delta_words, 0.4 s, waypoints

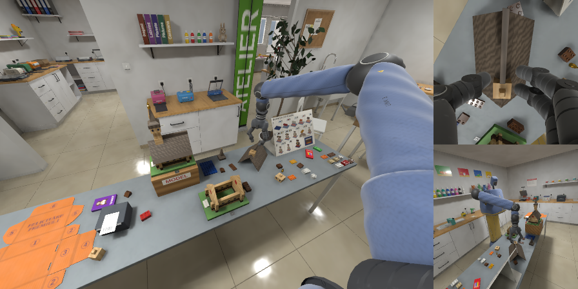R 281 599 818, 3 100 -3, 84 -4 -55, 35, tips 0 -34 177, 15 24 178, -15 24 178. Base. Camera 768, 0 61 79, 100 0 0

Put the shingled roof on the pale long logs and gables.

R down 3 ccw 1 close 10t500509499i500497500m500497500 B500500500
